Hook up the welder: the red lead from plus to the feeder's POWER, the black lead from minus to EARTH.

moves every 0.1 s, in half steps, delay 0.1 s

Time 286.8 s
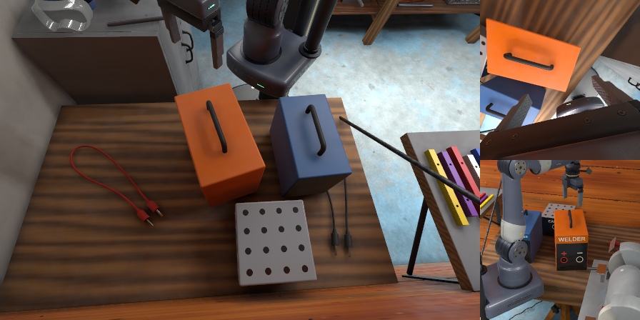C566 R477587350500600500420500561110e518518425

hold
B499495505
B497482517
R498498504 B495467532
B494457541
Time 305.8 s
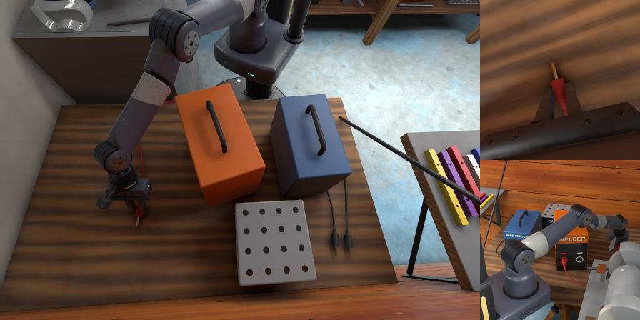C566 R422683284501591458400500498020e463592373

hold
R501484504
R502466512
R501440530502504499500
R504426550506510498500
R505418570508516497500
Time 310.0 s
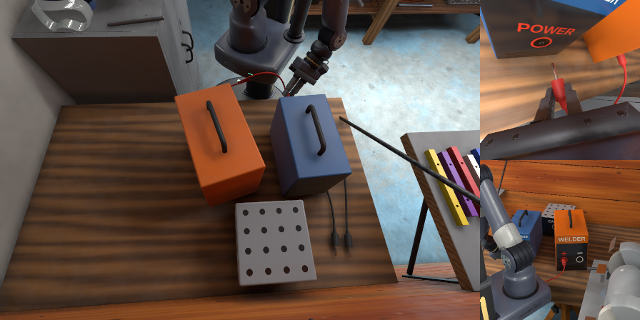C566 R548665388449574456422438487020e562538422

R506510482494504499500
R500502487498506497500
hold
hold
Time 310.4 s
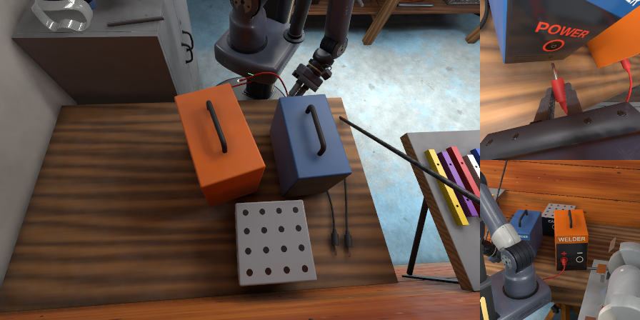C566 R550669385447569451424435491020e569544420

hold
R495496491
R492492481
R493492475
R494494474
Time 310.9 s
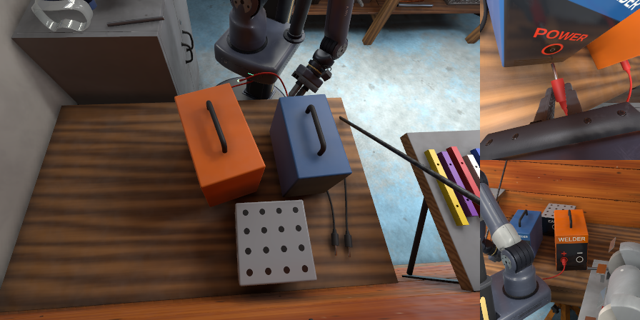C566 R550668383447570452424436491020e567544419

R497496474
R500498477
R501498482
R502498486
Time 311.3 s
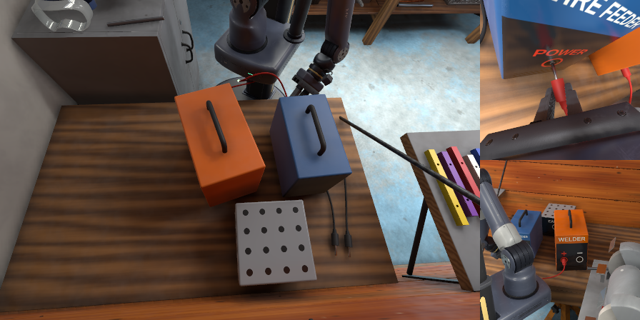C566 R549667377447570452424436491020e565543416

R501500492
hold
hold
R500500490
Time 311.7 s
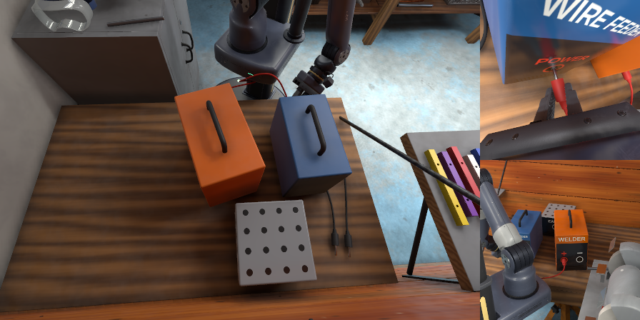C566 R550667375447570452424436491020e565544414

R501500482
R502500473
R504498469
R504498466
